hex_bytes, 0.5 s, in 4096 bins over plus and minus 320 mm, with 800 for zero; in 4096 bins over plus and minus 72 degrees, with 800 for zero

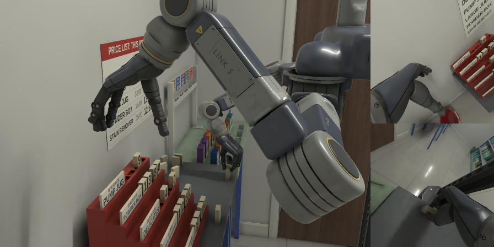R 163 566 1268, -16 99 5, 95 17 -26, 4, tips 15 33 125, 15 60 126, 6 44 74, -10 40 66, -21 39 60. L -93 199 628, 0 100 0, 92 0 -39, 96, tips 15 12 123, 21 -106 124, 4 -106 125, -13 -107 122, -28 -104 102. Base. Camera 610, 0 30 96, 100 0 0

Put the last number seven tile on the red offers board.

6D77146E37DB88FAB1FFF8008207F48077D67F48018027DF8018007E18068077E7800800800800800800000800800800800800800800800800800800800800800800800800800
